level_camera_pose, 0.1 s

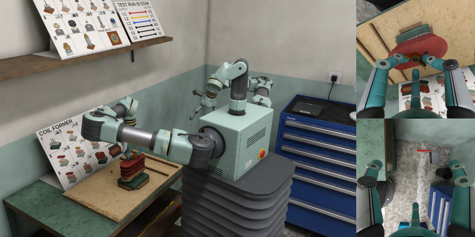R 151 672 1647, -21 91 36, 83 -2 55, 142, tips 0 -82 147, 71 41 147, -71 41 147. L -207 720 1271, 0 100 0, -37 0 -93, 34, tips 0 25 147, 22 -12 147, -22 -12 147. Camera 878, 1 39 92, 100 -1 0
R538668662479591536583498555142t500500500i500500500m500500500 L448680568500600500463500407034t500500500i500500500m500500500

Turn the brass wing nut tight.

L450680568500600500414500449034
